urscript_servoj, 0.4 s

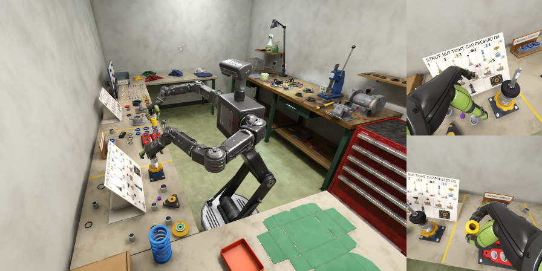R joints 109 84 -104 104 -84 48 -140, 496 -366 308, 9 49 -87, 98 -19 -1, 31, tips 15 22 124, 23 67 125, 7 68 125, -10 43 56, -22 42 51. L joints 85 28 -86 97 56 -59 84, 560 -12 254, 0 -42 -91, -100 1 0, 95, tips 15 8 124, 24 -102 126, 7 -102 125, -10 -40 66, -21 -39 60. Torso joints 460. Base. Camera 607 951 929, -30 -80 -51, -94 35 0
servoj([1.8986, 1.4727, -1.8146, 1.8206, -1.4720, 0.8435, -2.4433]) # right
rq_move(172) # right
set_thumb([0.015, 0.022, 0.124]) # right
set_index([0.023, 0.067, 0.125]) # right
set_middle([0.007, 0.068, 0.125]) # right
set_ring([-0.010, 0.043, 0.056]) # right
set_little([-0.022, 0.042, 0.051]) # right
servoj([1.4897, 0.4963, -1.5038, 1.6951, 0.9756, -1.0275, 1.4711]) # left
rq_move(3) # left
set_thumb([0.015, 0.008, 0.124]) # left
set_index([0.024, -0.102, 0.126]) # left
set_middle([0.007, -0.102, 0.125]) # left
set_ring([-0.010, -0.040, 0.066]) # left
set_little([-0.021, -0.039, 0.060]) # left
set_torso([0.460])
set_base([0.000, 0.000, 0.0000])

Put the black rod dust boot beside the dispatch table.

servoj([1.8996, 1.4716, -1.8142, 1.8223, -1.4737, 0.8445, -2.4402]) # right
rq_move(211) # right
set_thumb([0.017, 0.043, 0.118]) # right
set_index([0.022, 0.057, 0.122]) # right
set_middle([0.006, 0.058, 0.122]) # right
set_ring([-0.011, 0.042, 0.056]) # right
set_little([-0.021, 0.041, 0.052]) # right
servoj([1.4503, 0.2975, -1.5081, 1.6001, 0.8713, -1.0229, 1.6165]) # left
rq_move(2) # left
set_thumb([0.015, 0.007, 0.124]) # left
set_index([0.024, -0.102, 0.125]) # left
set_middle([0.007, -0.103, 0.125]) # left
set_base([0.000, 0.000, -0.0003])
